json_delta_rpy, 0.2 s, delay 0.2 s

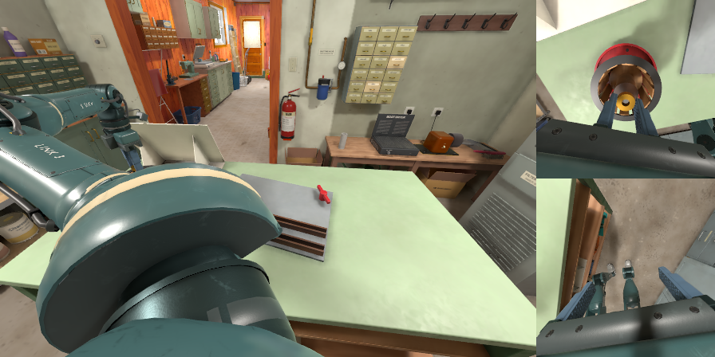R 379 -171 1079, 0 0 -100, 0 -100 0, 110. L -65 753 1059, 0 0 -100, 48 -88 0, 30. Base. Head 63 35. Camera 70 78 1389, 37 72 -58, 89 -46 0

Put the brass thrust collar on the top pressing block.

{"left": {"grip": 0.16}}
